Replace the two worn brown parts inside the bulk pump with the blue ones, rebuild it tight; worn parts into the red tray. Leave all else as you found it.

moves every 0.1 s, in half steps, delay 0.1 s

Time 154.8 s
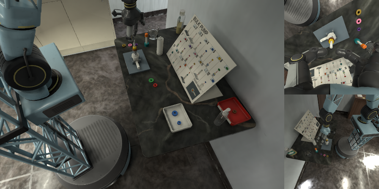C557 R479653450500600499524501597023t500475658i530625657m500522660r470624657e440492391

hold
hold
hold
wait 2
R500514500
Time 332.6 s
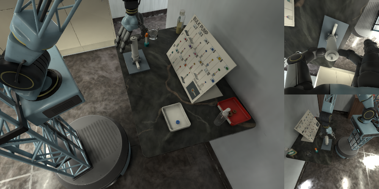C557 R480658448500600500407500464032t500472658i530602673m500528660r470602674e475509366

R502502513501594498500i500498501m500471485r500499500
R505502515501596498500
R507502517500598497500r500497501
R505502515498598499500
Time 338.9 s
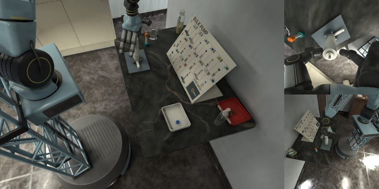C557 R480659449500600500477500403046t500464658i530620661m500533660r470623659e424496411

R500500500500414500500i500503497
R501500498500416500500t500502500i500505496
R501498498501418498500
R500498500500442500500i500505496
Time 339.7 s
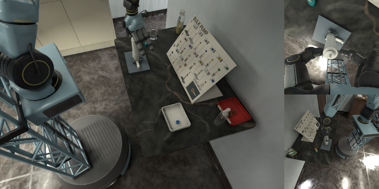C557 R480659449500600500558500418045t500465658i530624657m500533660r470624657e431495405

Rm500496500
Rt500498501m500495500
Rm500495500
Rm500495500
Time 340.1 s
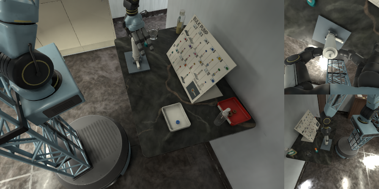C557 R480659449500600500557500418042t500463659i530625657m500529660r470624657e431495405

Rm500495500
Rm500495500
Rm500495500
Rt500504498i500498502m500494497r500499501
Rt500512496i500494506m500484492r500496503
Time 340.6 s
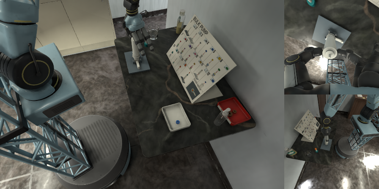C557 R480659449500600500557500418038t500463659i530625657m500524660r470624657e431495405

Rt500518493i500493506m500476485r500492506
R499498502500510500500t500517493i500492506m500475485r500493506
R500498500500526500500t500519492i500492506m500472485r500492506
R501498498500536500500i500492506r500492506
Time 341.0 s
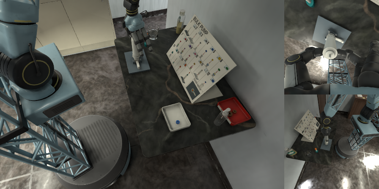C557 R480660449500600500550500413034t500466658i530616664m500523659r470617664e430495406

R501498498500538500500i500492505r500492506
R501498498502538501500i500492505r500492505e495500503
R501498498502538501500i500492505r500492505
R501498498500538500500i500492505
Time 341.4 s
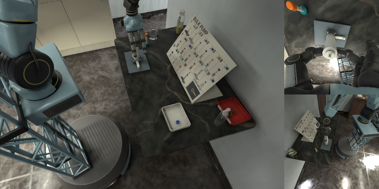C557 R480660449500600500523500403033t500466658i530606671m500522660r470606671e428495408

R503498500500538500500i500492505r500494503
R503498500500538500500
R503498500500538500500r500495502
R503498500500538500500i500499500r500495502
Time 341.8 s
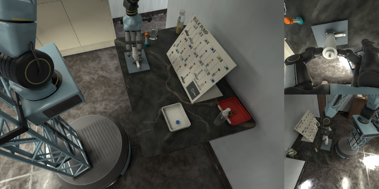C557 R480660449500600500494500400033t500466658i530599675m500523660r470600674e425496410

R504498498502540501500
R504498498502538501500r500496502
R504498498500538500500i500498501
R505498497500538500500
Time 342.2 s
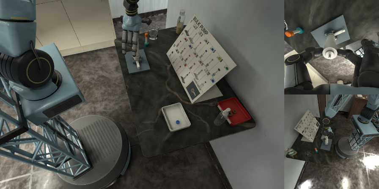C557 R479660449500600500465500406033t500466658i530598675m500523660r470595676e422496413

R505498497500538500500
R505498497500538500500
R505498497500538500500
R505498497501528498500
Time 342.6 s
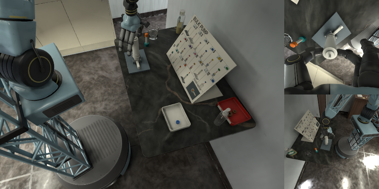C557 R479660449500600500440500420033t500466658i530596676m500523660r470594676e419497416

R507498495
R507498495502502501500
hold
R501500498500500500500
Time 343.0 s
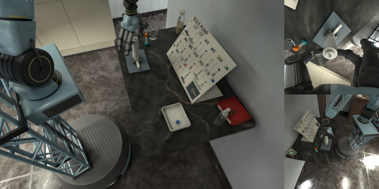C557 R479660449500600500436500423033t500466658i530596676m500523660r470594677e419497416

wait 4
R500500500
hold
hold
hold
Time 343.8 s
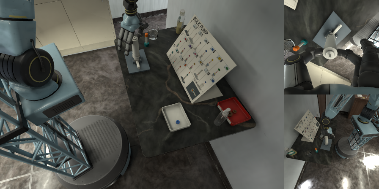C557 R479660449500600500436500423035t500465658i530596676m500523660r470594677e418497416

Rt500511496m500482492
Rt500502499m500496499
Rt500499500m500499500
Rm500500499
Rt500499500m500500499
Rm500501500
Rt500496500m500503500
Rt500495503i500513493m500509500r500514493
Ri500517490m500511500r500519489
Rt500500501i500516490m500506500r500519489
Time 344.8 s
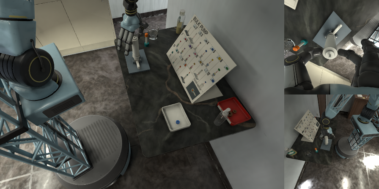C557 R479660449500600500436500423049t500460660i530606671m500532660r470605671e418497416

R501498498500486500500t500503498i500515490r500515489
R505498497500454500500t500504497i500513490m500499500r500512490
R507498495501426498500t500504498i500510492r500509493
R505500497500416500500r500506495
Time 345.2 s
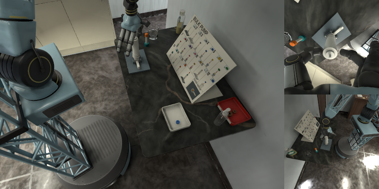C557 R480660449500600500464500407048t500463658i530622660m500534660r470621659e421496413

R501500498500416500500
R500500500500416500500t500502500r500501499
R501500498500416500500i500501499
R500498500502416501500
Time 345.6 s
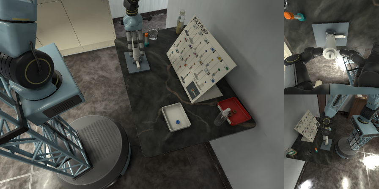C557 R480660449500600500528500404046t500464658i530624658m500534660r470624657e427495408

R500500500502428501500
R501500498500462500500
Rt500501499
R498500499
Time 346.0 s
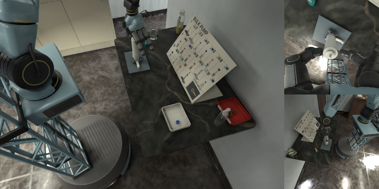C557 R480660449500600499558500419046t500464658i530624657m500534660r470624657e430495406

hold
hold
Rt500499501m500499500
Rm500495500
Rt500498501
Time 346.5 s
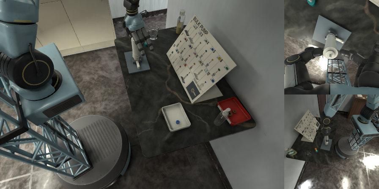C557 R480660449500600500558500418045t500464658i530624657m500532660r470624657e430495406

Rm500495500
Rm500495500
Rm500495500
Rm500495500
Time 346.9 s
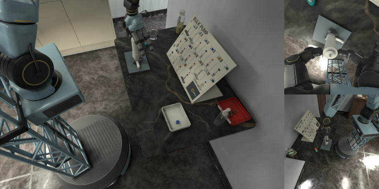C557 R480660449500600500557500418040t500463659i530624657m500526660r470624657e430495406

Rm500499500
Rt500505498i500498502m500492496r500498502
Rt500510497i500493506m500486493r500493506
Rt500509497m500488494
R500498500500512500500t500508497i500492506m500488495r500492506
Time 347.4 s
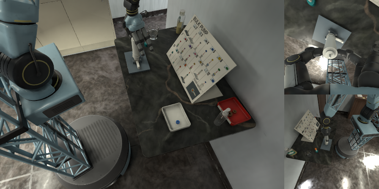C557 R480660449500600500557500418035t500465658i530619661m500524659r470620661e431495406

R500498500500528500500t500510496i500492506m500485494r500492506
R500500500500536500500t500511496i500492506m500484493r500492506
R500498500500538500500i500492505m500482492r500492505
R500498500500538500500t500513495i500492505m500480491r500492505
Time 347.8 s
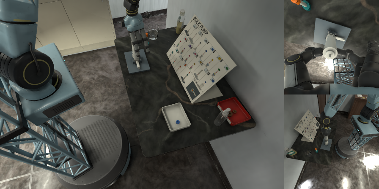C557 R480660449500600500536500407035t500466658i530610668m500523659r470611668e428495408

R500500500500538500500t500514494i500492505m500478489r500492505
R501498498500540500500t500516493i500492505m500476487r500492505
R501498498500540500500t500518493i500492504m500474486r500492505e493500505
R501500498500538500500t500518492i500495502m500473485r500494503
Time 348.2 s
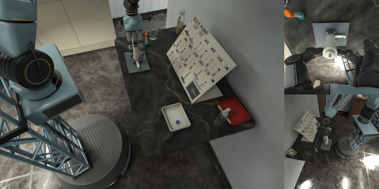C557 R480660449500600500508500400034t500466658i530601674m500523659r470601674e426496410

R503498500500538500500i500497501
R503498500500532500500i500496502
R503498500500522500500r500498501
R500500500500496500500
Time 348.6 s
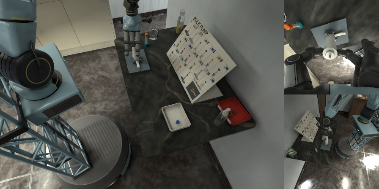C557 R480660449500600500486500401034t500466658i530596676m500523659r470597675e424496411

hold
hold
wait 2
Rt500513495m500480491
Rt500504499m500494498
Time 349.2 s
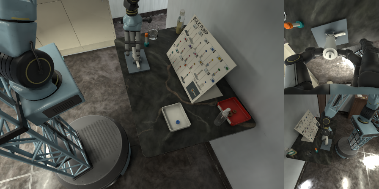C557 R480660449500600500491500400036t500465658i530594677m500524660r470596676e424496411

Rt500499500m500499500
Rm500500499
Rt500499500m500500499
hold
Rt500497500m500502500
Rt500494503i500511494m500509500r500511494
Rt500495503i500517491m500511500r500517490
Rt500498502i500519489m500508500r500520487
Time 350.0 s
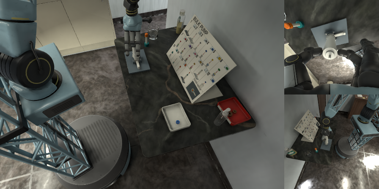C557 R480660449500600500491500400048t500460660i530603672m500531660r470604672e424496411

Rt500502499i500516489m500502500r500516489
Rt500504497i500513490r500513490
Rt500504498i500510492r500509493
Ri500507494
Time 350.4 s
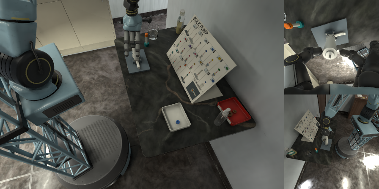C557 R480660449500600500491500400048t500462658i530621660m500534660r470622659e424496411

Rt500502499
R500496500r500501499
R500484500
R500466497t500501500
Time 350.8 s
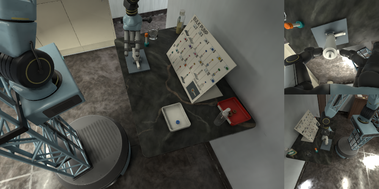C557 R480658449500600500491500400047t500464658i530624657m500534660r470624657e424495410

R500440497
R501424496500498500500t500499501m500498500
R507432482500494500500m500495500
R517458465500488500500m500492500
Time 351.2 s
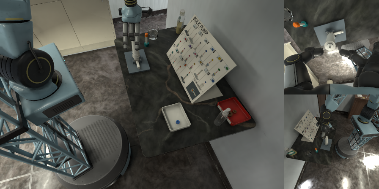C557 R480644447500600500493500400045t500464658i530624657m500532660r470625657e418489401

R534490439498480499500m500490501
R540512423498476499500t500500499m500500501
R535520432498478499500t500507498i500497503m500494497r500497503
R527518447498482499500t500501500i500501500m500498500r500501500
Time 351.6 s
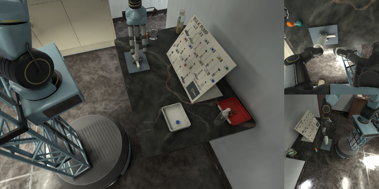C557 R488645433501600500509500400038t500464658i530624657m500526660r470624657e422487395

R526520451498484499500t500504500m500495500
R531524440500480497500t500505500i500501499m500497501r500501499
R540534421500474497500t500509500m500497500
R547538409497470497500t500507500m500498500
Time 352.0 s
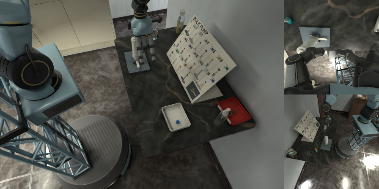C557 R494651419502600500525499403028t500470658i530623659m500521660r470624658e429488392

R549540407497470497500t500506498i500499500m500490496r500499501
R546540407497472497500t500500499i500502498m500499501r500501499
R546538407498472496500t500502500m500501501
R546538410498470496500t500504501r500502498
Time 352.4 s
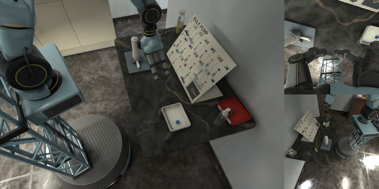C557 R505660399504600499547497412020t500474657i530620661m500517659r470623659e442492386

R546540410497470497500t500505499i500503498m500494497r500500499e565520456
R546540410497470497500t500502500i500503497m500502500r500501499e566522451
R547538409497472497500t500501500i500503497m500502501r500504496e563524449
R546538407497470497500m500504502r500503497e561526445
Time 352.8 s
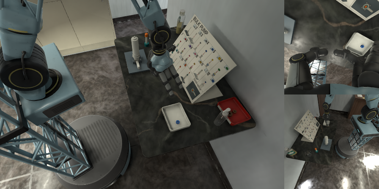C557 R514668379505600498566495425017t500477657i530623658m500518659r470621661e457496375

R549540404497470497500r500505496e561528439
R548542402495470496500t500501500r500503497e561532433
R550542400495468496500e559534429
R550542400497468497500r500505496
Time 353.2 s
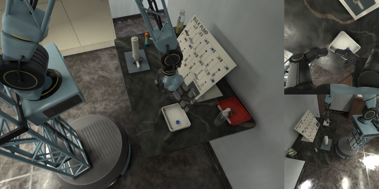C557 R525677358508600497582492444018t500478658i530624657m500519660r470621661e470503360

R549542404497470497500
R543544410496472499500r500504496
R533542431496478499500r500501499
R519538463497488497500
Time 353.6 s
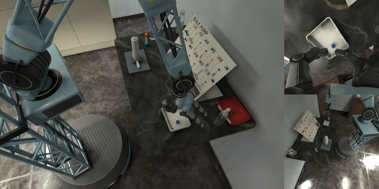C557 R534687339508600497592491463018t500478658i530624657m500519660r470625657e481512345

R506528487500496497500
R500514497
hold
hold
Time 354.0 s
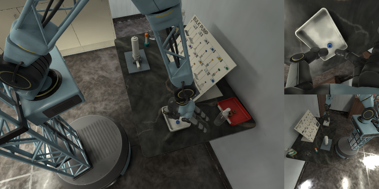C557 R535691337509600497593490464018t500478658i530624657m500519660r470625657e483515343

hold
hold
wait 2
R498508499
R498518499
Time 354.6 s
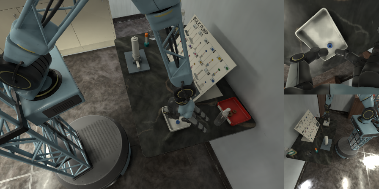C557 R535692337510599497593490464018t500478658i530624657m500519660r470625657e484516344

R498530499
R498534499
R498528499
R500516500
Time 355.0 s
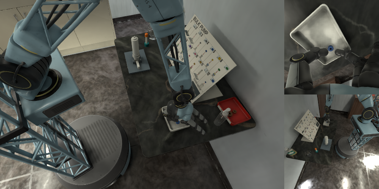C557 R535698337509600497593490464018t500478658i530624657m500519660r470625657e488520344

R499506502
hold
R500500500
Rt500502500m500498500
Rt500505500m500495500
Rm500495500
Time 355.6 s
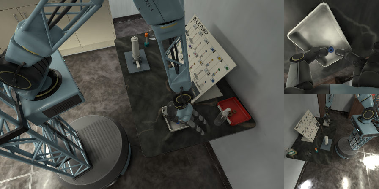C557 R535699337509599497593490464016t500479658i530624657m500519660r470625657e488521344

Rt500504500m500495500
Rt500499500m500499499
Rt500501499i500497502m500495497r500497502
Rt500503498i500493506m500493496r500493506
